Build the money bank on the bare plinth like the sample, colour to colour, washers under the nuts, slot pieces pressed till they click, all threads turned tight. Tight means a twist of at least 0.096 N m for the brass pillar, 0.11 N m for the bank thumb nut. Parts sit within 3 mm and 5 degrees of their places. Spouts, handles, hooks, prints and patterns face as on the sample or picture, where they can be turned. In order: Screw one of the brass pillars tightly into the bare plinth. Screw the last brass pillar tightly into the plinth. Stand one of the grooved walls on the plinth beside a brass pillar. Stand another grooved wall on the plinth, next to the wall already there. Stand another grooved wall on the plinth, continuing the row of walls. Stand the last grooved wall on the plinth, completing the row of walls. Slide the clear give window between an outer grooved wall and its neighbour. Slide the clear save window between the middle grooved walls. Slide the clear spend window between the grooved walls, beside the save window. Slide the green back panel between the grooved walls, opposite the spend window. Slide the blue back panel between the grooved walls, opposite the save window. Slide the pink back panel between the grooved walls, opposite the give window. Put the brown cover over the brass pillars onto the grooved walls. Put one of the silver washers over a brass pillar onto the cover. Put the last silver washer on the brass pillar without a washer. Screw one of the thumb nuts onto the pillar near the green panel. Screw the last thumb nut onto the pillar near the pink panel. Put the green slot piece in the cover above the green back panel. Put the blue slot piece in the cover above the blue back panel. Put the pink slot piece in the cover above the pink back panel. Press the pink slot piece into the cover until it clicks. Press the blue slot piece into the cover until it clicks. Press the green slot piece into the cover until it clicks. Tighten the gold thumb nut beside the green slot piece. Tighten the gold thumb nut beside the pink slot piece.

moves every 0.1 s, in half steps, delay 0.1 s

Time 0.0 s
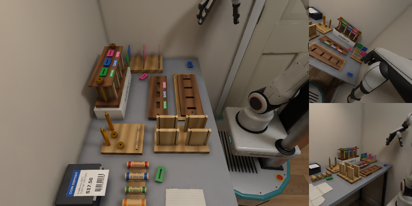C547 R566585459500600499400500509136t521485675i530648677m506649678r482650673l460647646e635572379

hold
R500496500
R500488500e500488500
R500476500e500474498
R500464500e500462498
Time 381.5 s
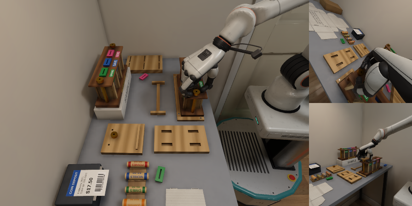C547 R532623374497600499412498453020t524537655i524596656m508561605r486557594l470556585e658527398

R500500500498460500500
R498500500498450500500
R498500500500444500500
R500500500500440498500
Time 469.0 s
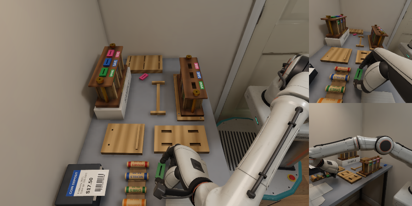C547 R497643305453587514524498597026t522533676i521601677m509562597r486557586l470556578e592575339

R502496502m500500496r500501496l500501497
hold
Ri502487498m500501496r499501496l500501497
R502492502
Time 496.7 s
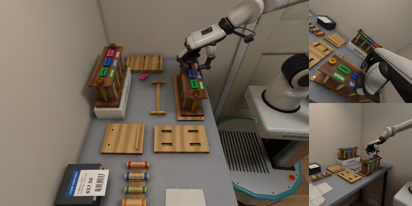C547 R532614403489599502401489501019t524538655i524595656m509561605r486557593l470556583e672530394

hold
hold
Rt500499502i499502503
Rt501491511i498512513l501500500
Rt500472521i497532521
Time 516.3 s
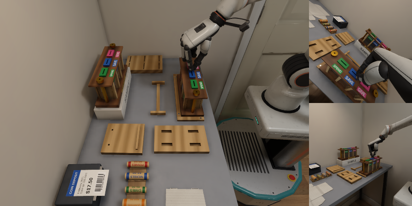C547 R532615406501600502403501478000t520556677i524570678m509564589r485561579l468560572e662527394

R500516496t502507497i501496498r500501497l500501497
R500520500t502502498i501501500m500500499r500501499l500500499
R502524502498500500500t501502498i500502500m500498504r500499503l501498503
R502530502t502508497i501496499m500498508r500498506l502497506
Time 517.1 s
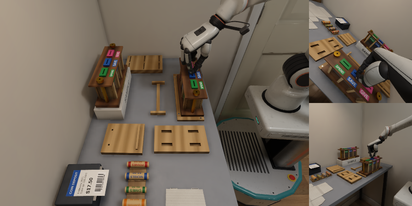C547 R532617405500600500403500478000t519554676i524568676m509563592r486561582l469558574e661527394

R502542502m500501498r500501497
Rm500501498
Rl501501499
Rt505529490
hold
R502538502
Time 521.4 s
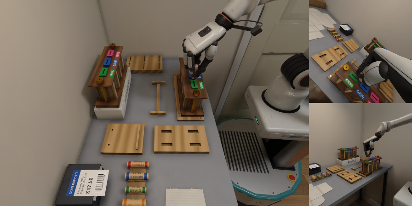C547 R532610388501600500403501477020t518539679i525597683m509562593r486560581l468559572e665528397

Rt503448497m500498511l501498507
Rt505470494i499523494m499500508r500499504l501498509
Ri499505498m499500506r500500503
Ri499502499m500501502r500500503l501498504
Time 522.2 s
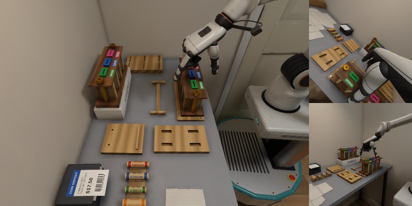C547 R532610388501600500403501477101t521483675i522649676m509562605r486558593l470556585e665528397

R502480500500496500500t500515502i499485502r500499501
R500458500500488502500t501512501i500483501
R500436494500482502500t501510500i500487500
R499424486500478500500i500487500
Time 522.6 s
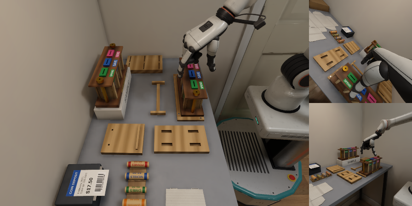C547 R532601387499600500405500469076t521498679i522629678m509562605r486557594l470556585e666528397

R498442470498478500500t500502498i500486500
R497480458498480500500t500502498i500487498
R497530452498480500500t500508500i500487490
R497570456498476502500t499512500i501487481
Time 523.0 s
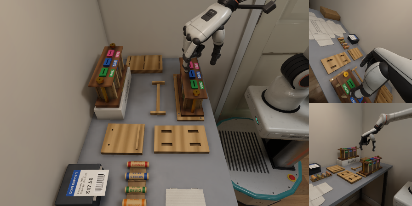C547 R531596379499600500411499454060t522504676i522610674m509562605r486557594l470556585e663527398

R498594468498472502500t500513500i502489482
R501594484498474502500t500512500i501497491
R500578494496482502500t500510496i500498497
R502556500496488502500t500511488
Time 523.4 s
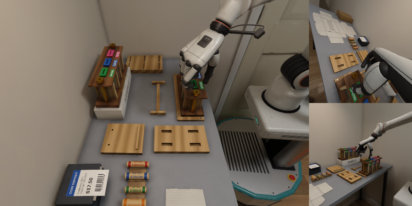C547 R531616373498600499421498438039t522520676i523600657m509562605r486557594l470556585e656526398

R502530502t501512479
Rt501510485i500499500
Rt500503502i501496499m500500499r500500499l500500499
Rt499496505i500501500m499500500r500501500l500499500
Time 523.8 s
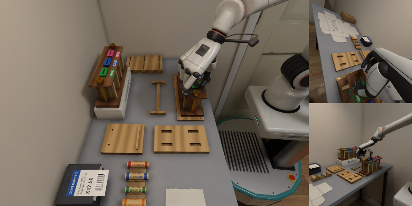C547 R531619374498600498423497436026t523533660i524598656m509562605r486557594l470556584e654526398

Rt500500497i500501500m500500501l500500501
Rt501507494i501495499m500500498r500500498l500500498
Rt501514494i502488496m500500495r500500496l501500496
Rt501500496i500502500m500500501r500500501l501500500
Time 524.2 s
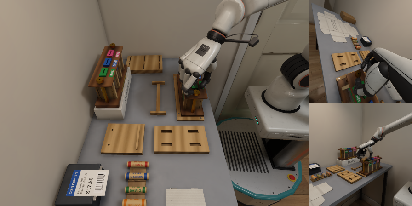C547 R531619374498600498423497437017t523538657i525592654m509562603r486557591l470555582e654526398

Rm500500503l500500502
hold
Rt500498500i499502501l500500501
hold
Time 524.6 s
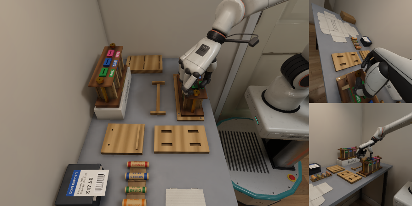C547 R531619374498600498423497437025t524534654i523599656m509562605r486557594l470555585e654526398

hold
R502510500t501507500i501495500
R502522500t501513500i501490500
R500522500t500512500i501488500
R500514502t500508500i501494500
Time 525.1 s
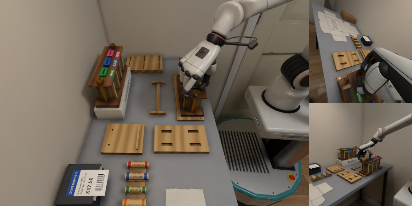C547 R531623373498600498423497437011t524543655i525590657m509562605r486557594l470555585e653526398

R500506502t500493500i501495500
Rt500496499i501498499r500500499l500500499
Rt500502497i501493496m500500496r500500496l501501497
R502500500t501511496i502489494m500499495r500500496l501501496
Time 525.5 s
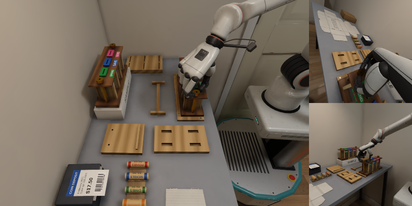C547 R531624374498600498423497437011t524541654i526587656m509562604r486557593l470556583e653526398

Rt501511496i502489494m500500495r500500496l501501496
R502498502500502500500t501512496i502486495m500500495r500500496l501501496
R502496502500512500500m500500496r500500496
R504496502500524502500m500500496r500501496l500501497
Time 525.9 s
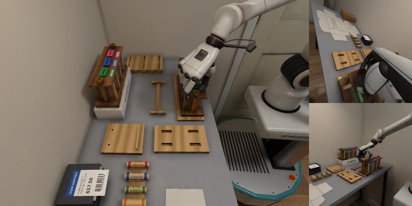C547 R531624373498600498419497442008t524543654i525584656m509562597r486557587l470557578e654526398

R504498502500532502500m500500496r500501496l500501497
R504500502502536500500m500500496r500501496l500501497
R504500502502538500500t503512496m500500496r499501496l500501497
R504498502500538500500
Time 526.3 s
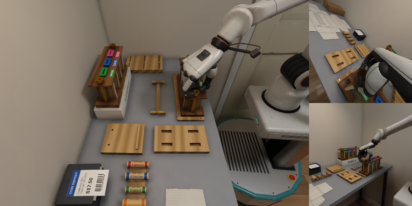C547 R531624374498600499407498462008t521544653i525584656m509562592r486559582l470558574e660527399

R504498502500538500500t505512496m500501497r499502498l500501498
R504500502502536502500
R504500502502536502500m500502498r500502498
R504500502500536500500
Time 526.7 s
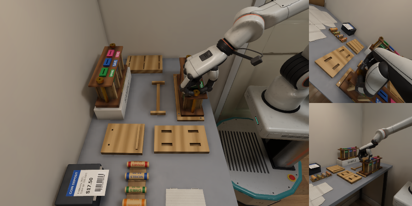C547 R532624373497600500401497489008t521544654i526584656m509563589r485560580l469559573e663527401

R504500504500538500500
R504500504502540500500
R506500502502542500500
R506500502502548500500
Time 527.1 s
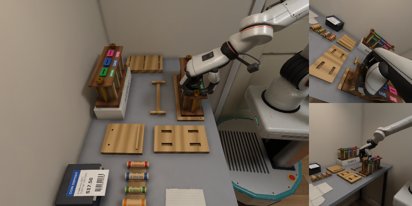C547 R532624374497600500401497517009t521544654i526585656m509564589r486561579l469559572e661527403

R506500502502562500500
R504498502502568500500
R504498502502556500500t507512495
R504500502502540500500
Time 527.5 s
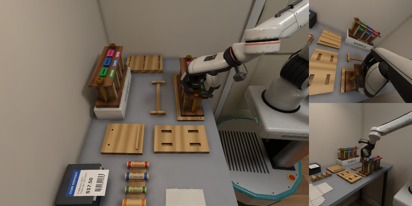C547 R532624374498600502418497557010t519543654i526585656m509564589r486561579l469559572e653526401

R502498500500522500500
R500498496
hold
hold
Rt504508497i501492496
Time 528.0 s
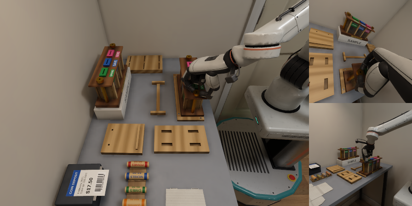C547 R533624374498600502423497564009t521544653i525584656m509564589r486561579l469559572e651526400

R498496496t501502499i500498499
Rt500499500i500501500
Rt501499500i500501500
Rt501498500i500501500
R500498500500498500500t501498500i500501500
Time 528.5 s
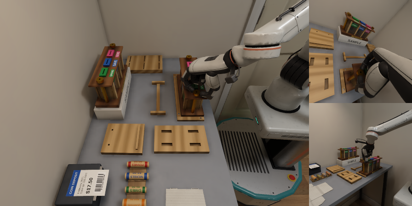C547 R533624374498600502424497564013t521541654i525587657m509564589r486561579l469559572e650526400

R500494500500488500500t500493500i499508499m500499504r500499502l500499502
R502488502500474500500t500490501i498514499m500499508r500496505l501496504
R502484502500460500500t501493501m500499508r500498508l500499506
R502482504500450500500t502499500i500505500m500500509r500499505l501499504
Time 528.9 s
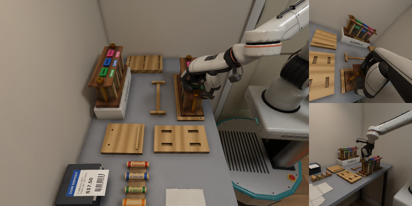C547 R533622374498600502415497553026t521533654i524598656m509563595r486558583l469557575e655526402

R503478510500454500500i500499500m500500508r500500503l500501505
R503478520500460500500t501501500m500499507r500500503
R502482532498466500500r500500503l500500502
R501490542498470500500r500500503l501500502
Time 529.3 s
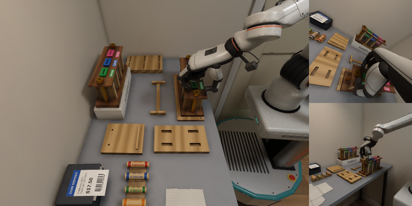C547 R533618376498600502402498522025t523533654i524599656m509562605r486558589l469557581e664528403

R501492548498470502500r500500503
R501494548500470502500r500500503l501499502
R501496548500472502500
R501498548500474500500l500499501
